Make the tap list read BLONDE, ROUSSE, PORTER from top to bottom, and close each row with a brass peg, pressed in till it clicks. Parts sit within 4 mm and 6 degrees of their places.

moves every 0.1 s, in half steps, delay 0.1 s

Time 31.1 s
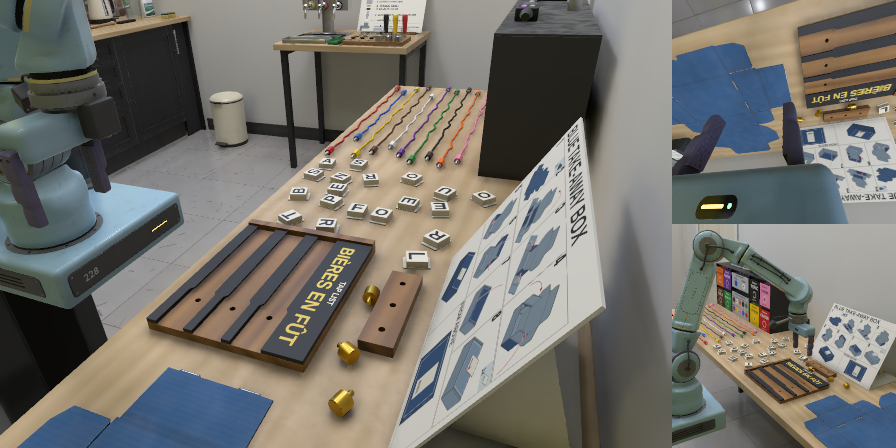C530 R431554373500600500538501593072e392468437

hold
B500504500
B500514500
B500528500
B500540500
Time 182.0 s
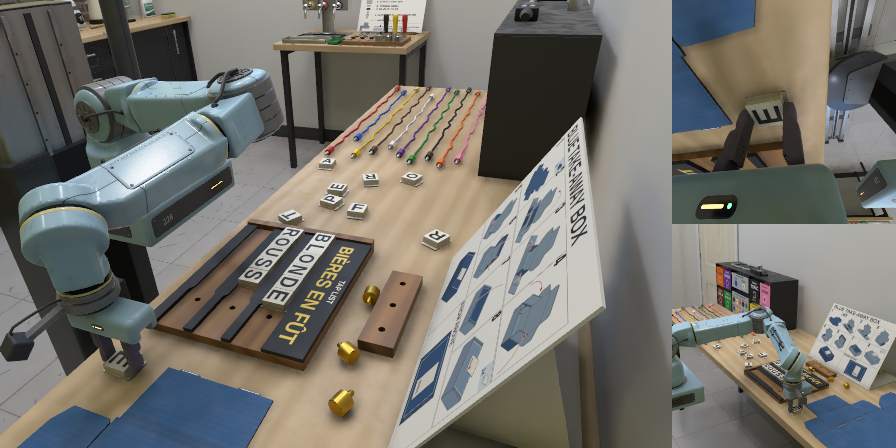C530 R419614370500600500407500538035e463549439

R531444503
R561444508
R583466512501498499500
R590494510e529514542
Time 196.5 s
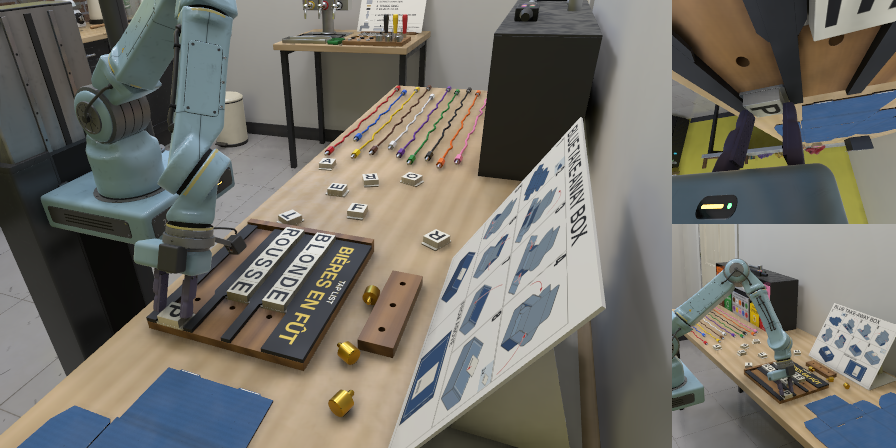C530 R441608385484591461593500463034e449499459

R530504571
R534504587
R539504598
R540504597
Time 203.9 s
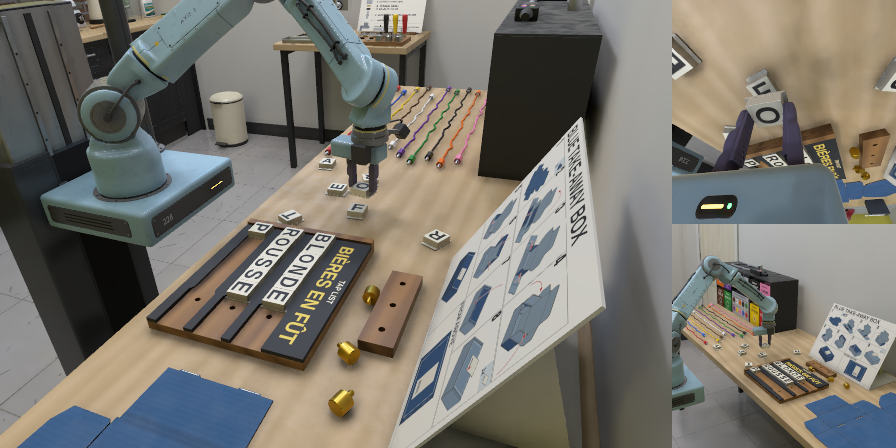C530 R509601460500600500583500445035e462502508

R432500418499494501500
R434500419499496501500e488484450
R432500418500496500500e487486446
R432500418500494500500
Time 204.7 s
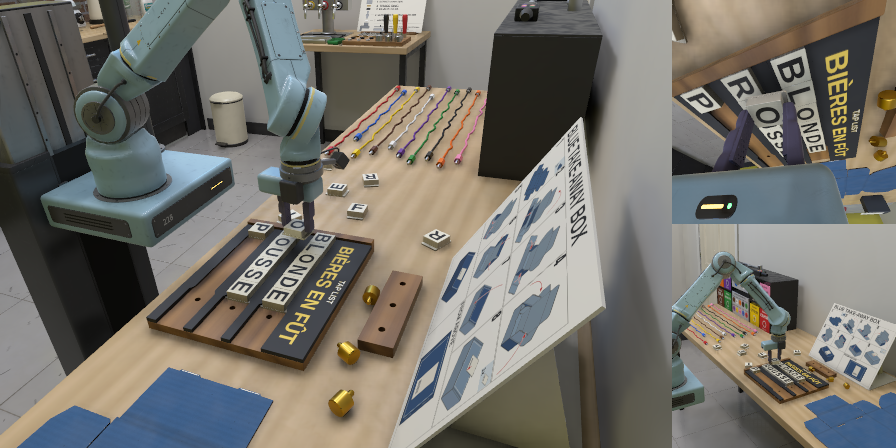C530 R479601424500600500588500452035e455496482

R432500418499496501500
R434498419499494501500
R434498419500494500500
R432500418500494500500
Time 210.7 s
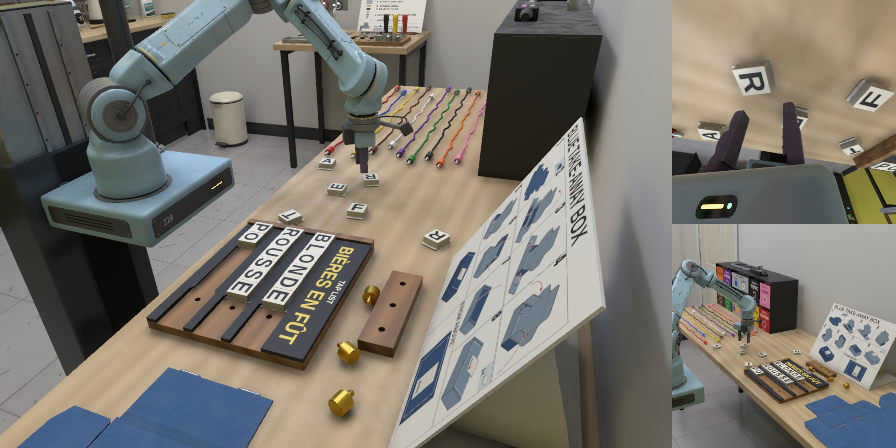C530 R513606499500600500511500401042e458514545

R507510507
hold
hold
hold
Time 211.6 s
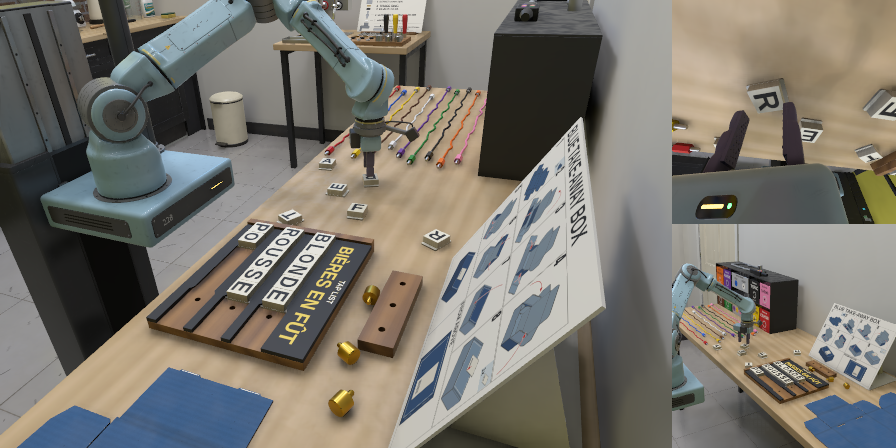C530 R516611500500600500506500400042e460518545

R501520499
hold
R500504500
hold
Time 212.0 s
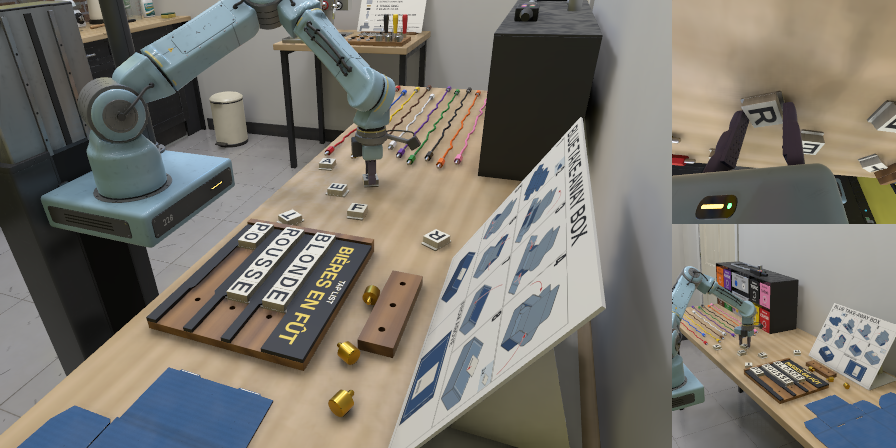C530 R516614500500600500506499400042e461520545

R500500500501500501460
R500500500501500501460
R500500500500500500460
R500500500499500499464
hold
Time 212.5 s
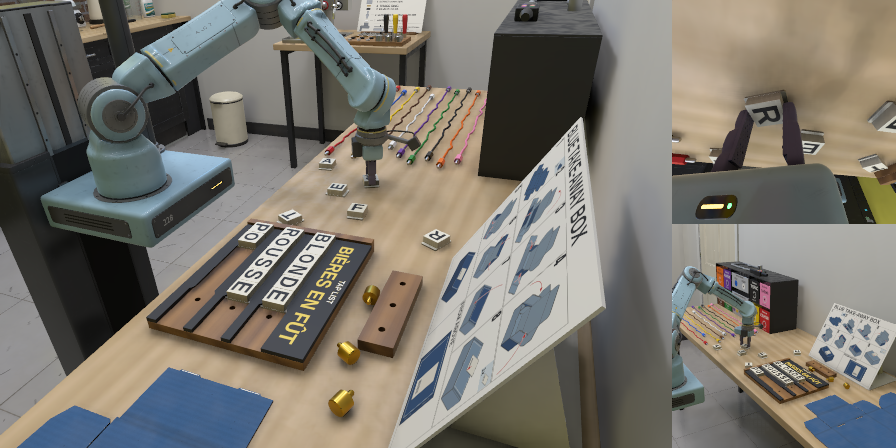C530 R516614500500600500506500400035e461520545

hold
hold
hold
R500480500500498500500
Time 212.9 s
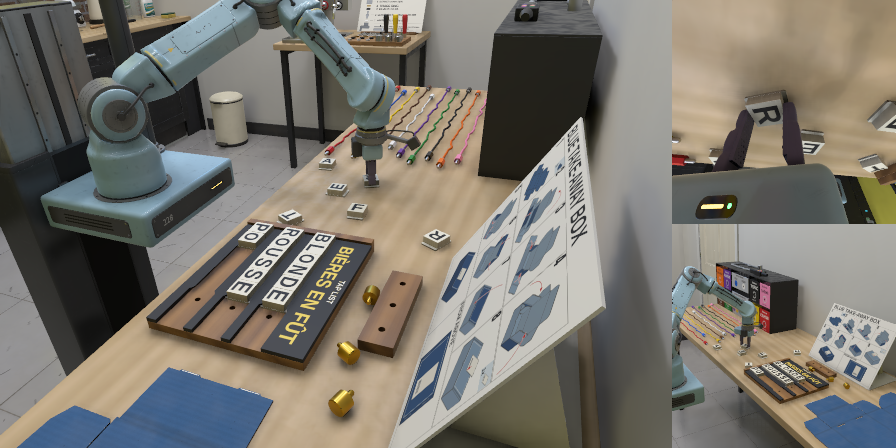C530 R516614500500600500506500400035e461520545

R497458494500496500500
R479446467500488500500
R462448437500480500500
R449464416500478500500
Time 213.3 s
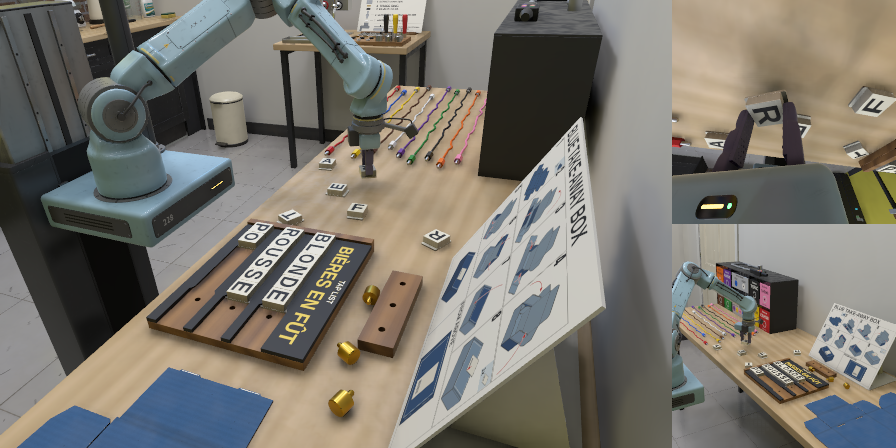C530 R512603493501600500515500401035e458510540

R442482408500478500500
R444496407500478500500e503468439
R443498405499476501500
R443500405499476501500
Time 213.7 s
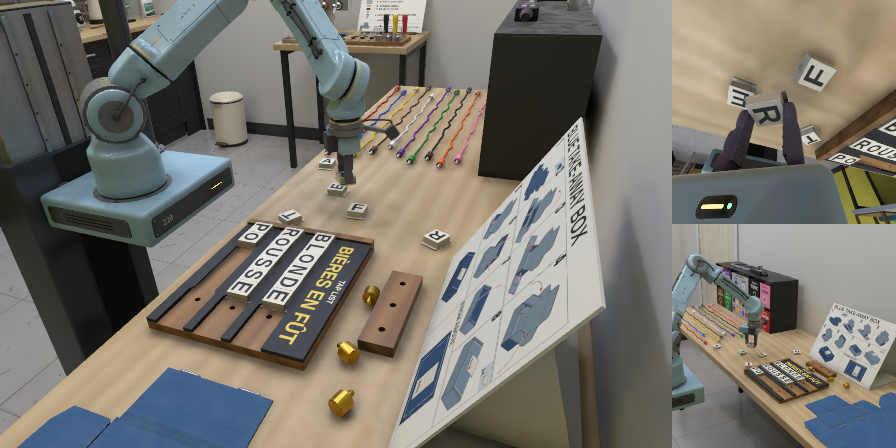C530 R499601473501600500532499405035e458502526

R441500407500478500500
R441500407500478500500
R442500408500476500500
R444500407500476500500
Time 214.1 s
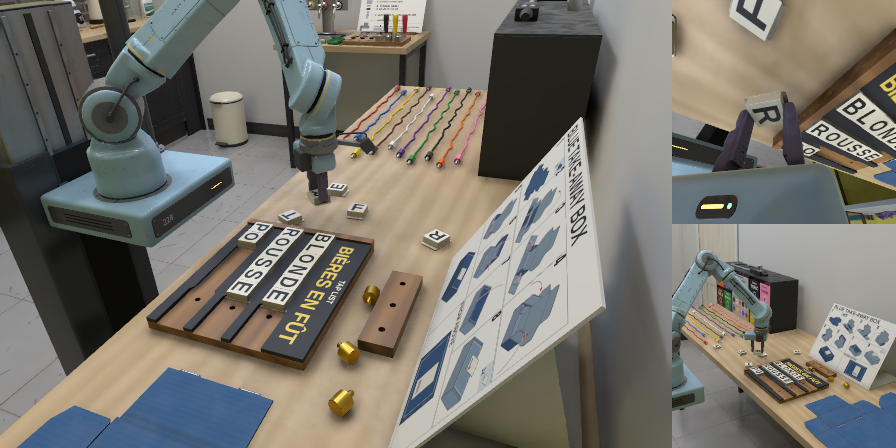C530 R486601453501600500548500413035e457496508

R443500405500478500500
R444500407499478501500
R441498407499478501500
R441500407500476500500
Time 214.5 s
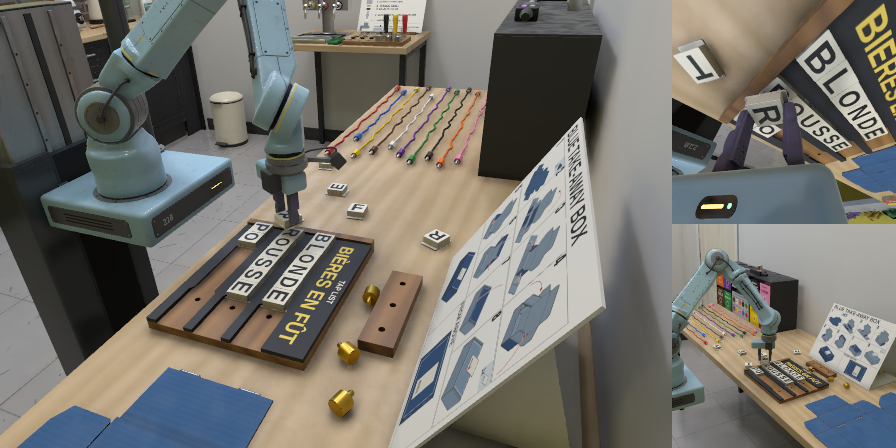C530 R475601435500600500561500421035e456494494

R443500405500476500500
R444500407500478500500
R442500408500478500500
R441498404500476500500
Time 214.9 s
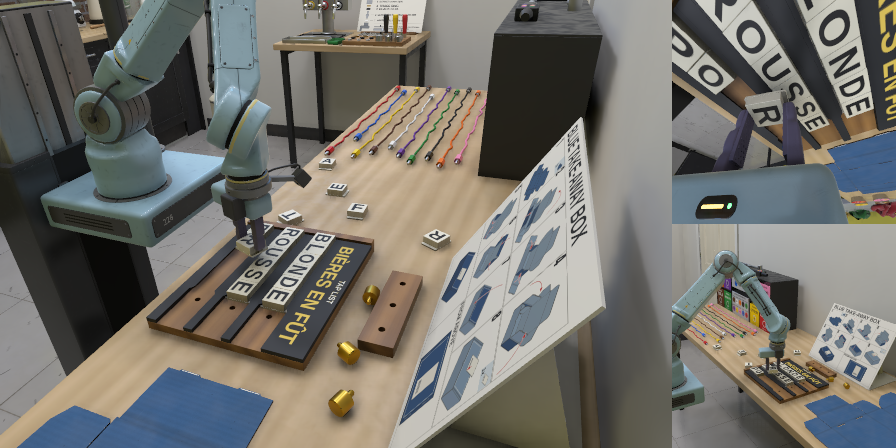C530 R460601412500600500576500435035e450494471

R443500405500476500500
R442500408499478501500
R442502408499478501500
R442506408499478499500
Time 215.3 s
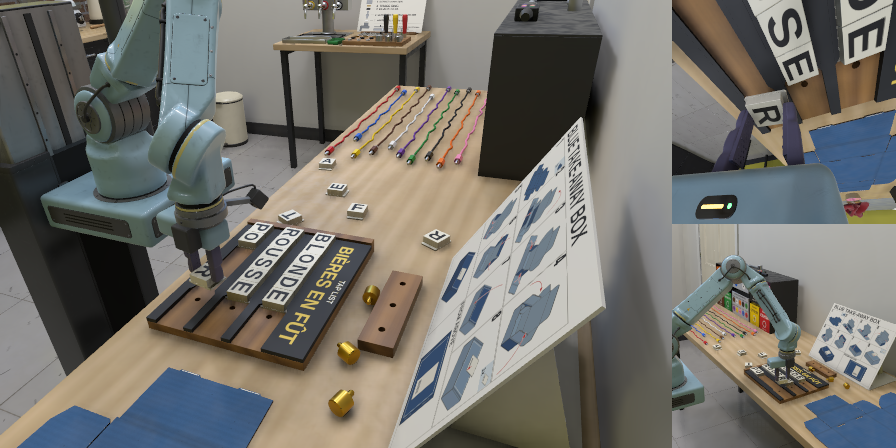C530 R449601394500600500585500447035e445496458

R445512411499478499500
R459520431500482500500e481530443
R473524454500486500500
R486520477500492500500
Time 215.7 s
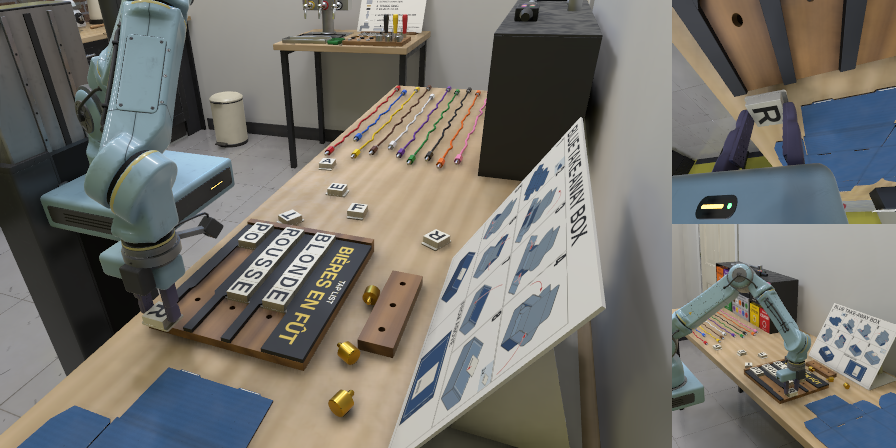C530 R438605376500600501592500462035e438503440

R495512491
hold
hold
hold
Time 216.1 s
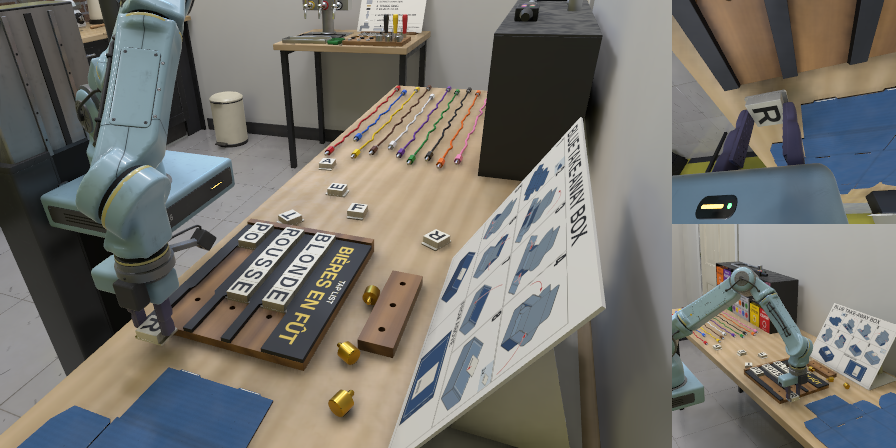C530 R437607375500600500593500463035e438504439

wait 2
R500506506499500501500
R501512510
R508510523497502500500
R515506538
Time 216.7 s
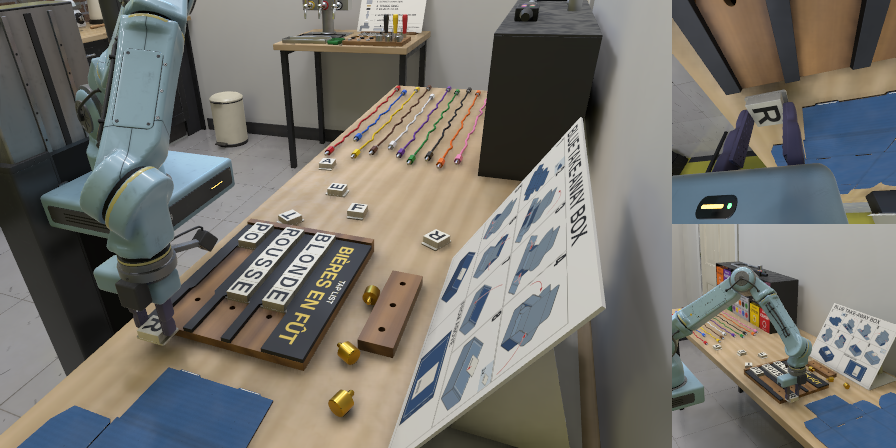C530 R437609377500600500593500463035e439504440

R523506558
R528510573
R534506581
R534506587
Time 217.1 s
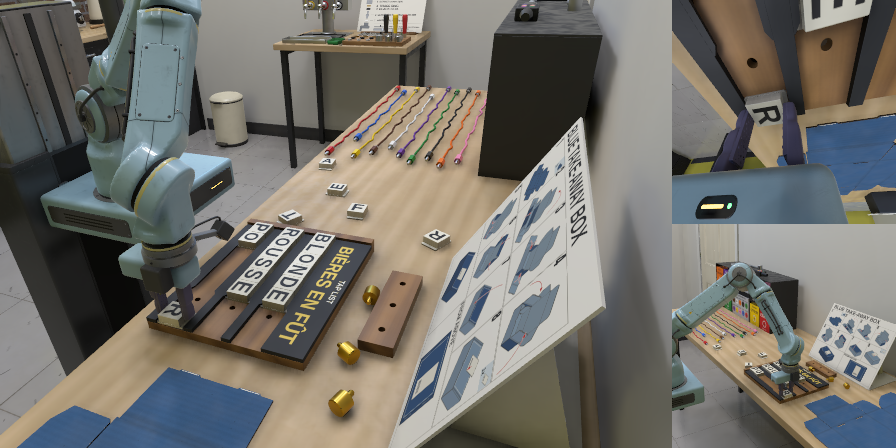C530 R442609387500600499593500462035e441500447

R535506588
R535504588
R535504588
R534504587
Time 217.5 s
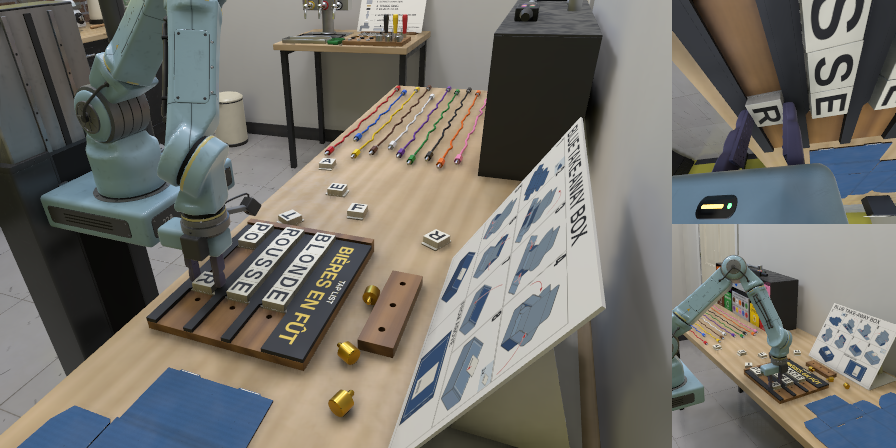C530 R450609408500600499593500462035e446494462

R532504583
R528504573
R520504550
R511504529
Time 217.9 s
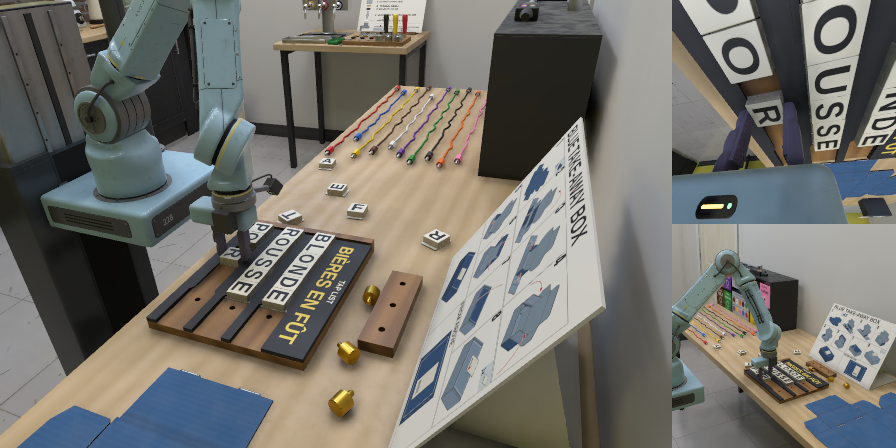C530 R457609425500600499593500462035e447491472

R505504511
R501504504501500499510
R500504500500500500507
hold
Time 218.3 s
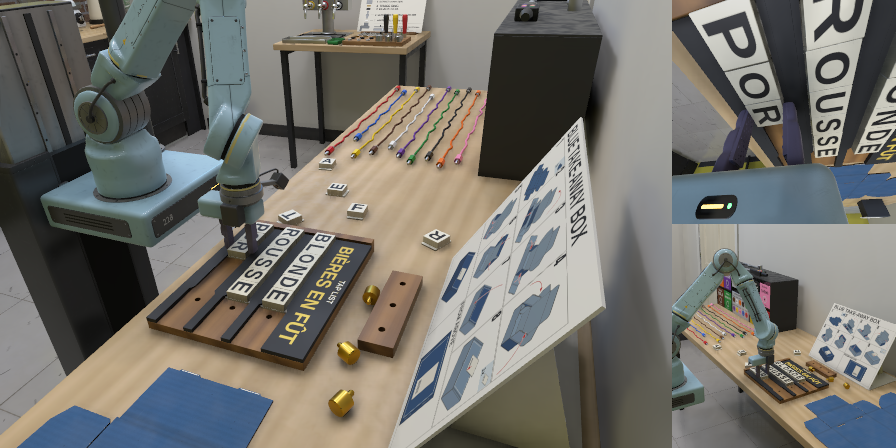C530 R458610427500600499593500463041e448491473

hold
hold
hold
R501486501501498501500
R507474504501492501500
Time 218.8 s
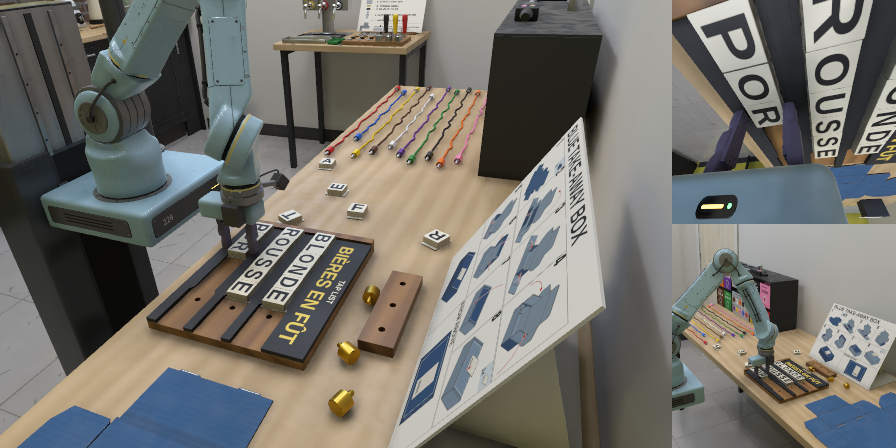C530 R458609427500600499593500463042e447490474

R514474520500480500500
R518480536500470500500
R517486547501464499500
R519492548501464499500
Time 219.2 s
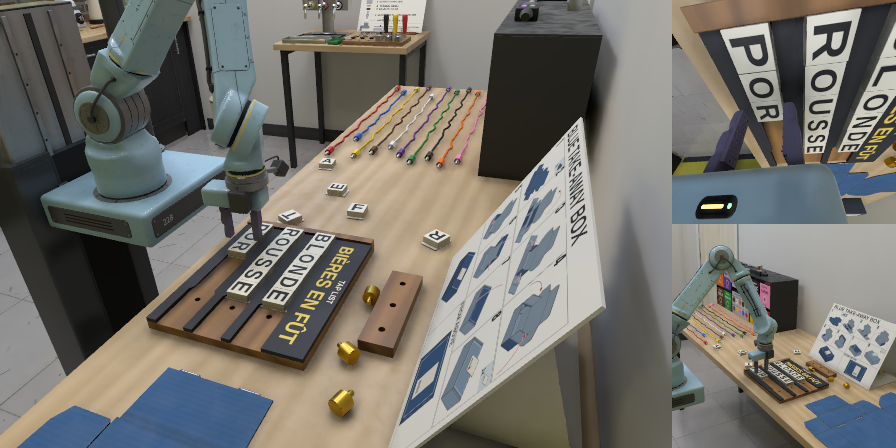C530 R461605431500600499597500475042e445487478

R520498547500464500500
R523498550500464500500
R520498550500464500500
R519500548500466500500
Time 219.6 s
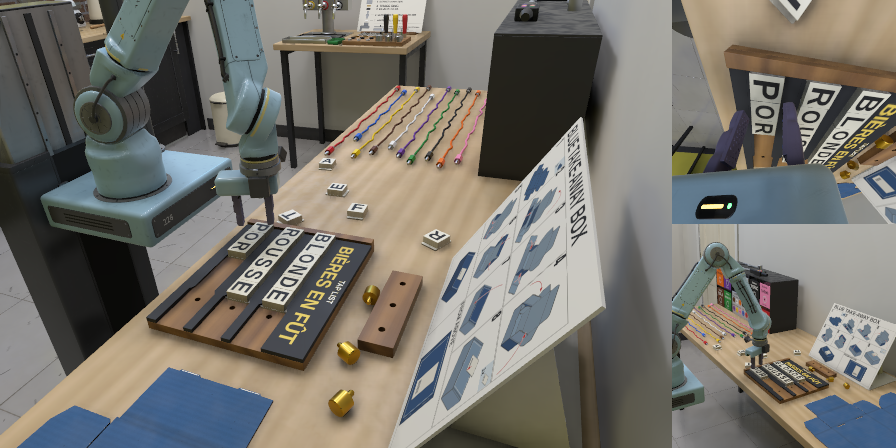C530 R466603444500600499600500507042e443484484

R520502550500464500500
R520502550500464500500
R520502550500464500500
R520504550500466500500e505500526
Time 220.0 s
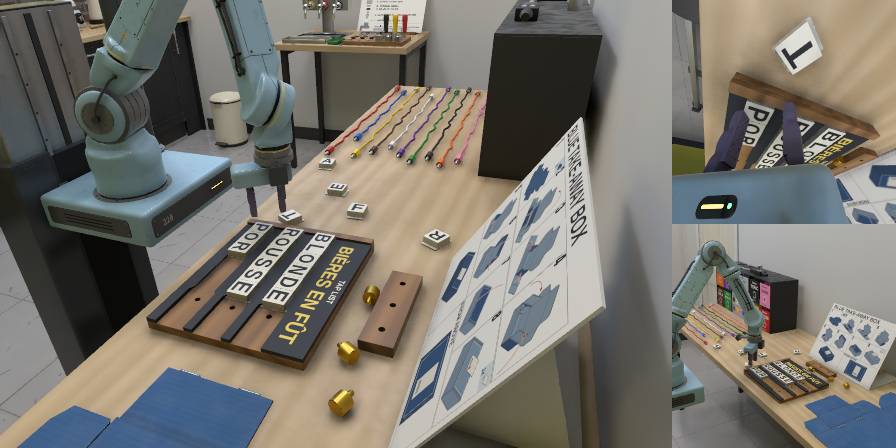C530 R470604453500600499595500530042e442483488

R520508547501466501500e508504523
R517512544501468501500e510506516
R514516531500474500500
R509516521500480500500
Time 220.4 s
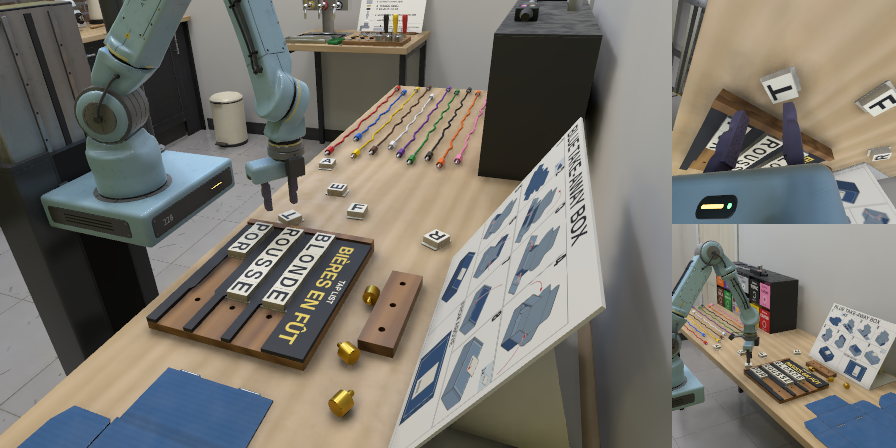C530 R475606464500600500583500556042e444484493

R505512511500488500500
R501506504500494500500
hold
hold
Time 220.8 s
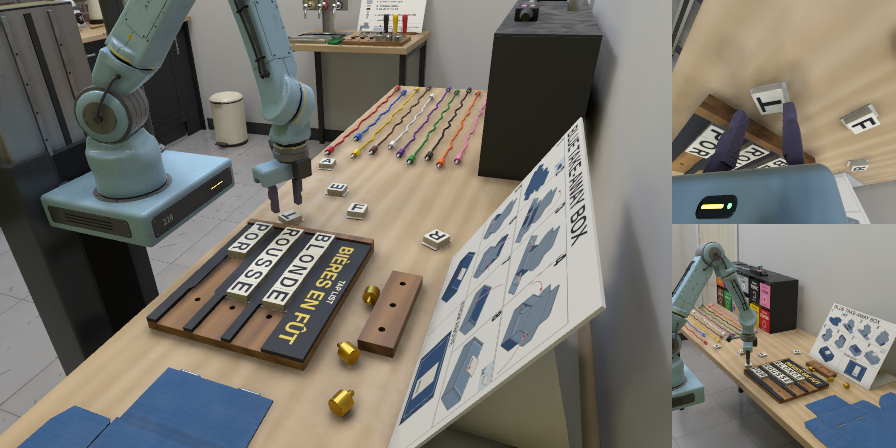C530 R476608467500600500578500562042e445485493

hold
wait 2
R504514501
R507526502
R506528500
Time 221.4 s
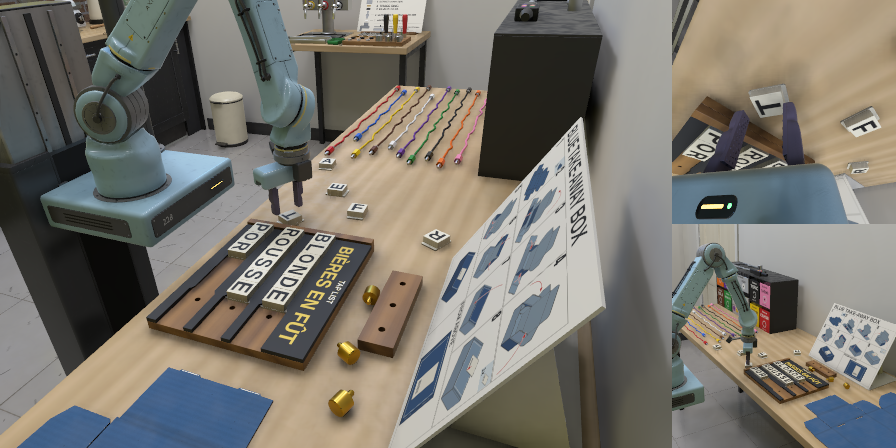C530 R476611467500600500578500562042e448487492

R501520499
R500510500
hold
R500500500
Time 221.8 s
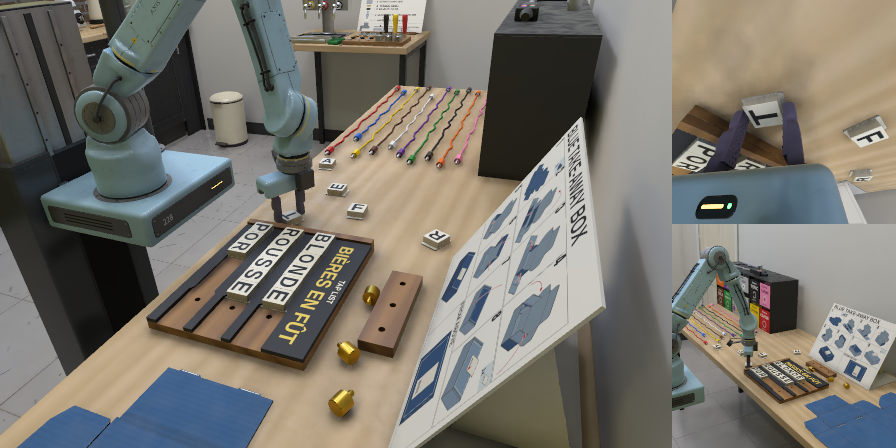C530 R477614467500600500578500562042e450489490

R500500500500500500460
R500500500500500500460
R500500500501500499460
hold
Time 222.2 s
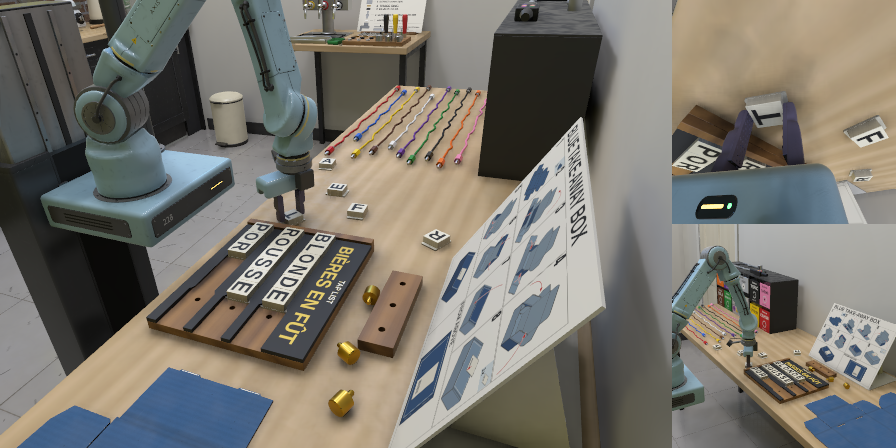C530 R477613467500600500578500562035e449488490

R500500500500500500500
hold
hold
hold
R499482499500498500500
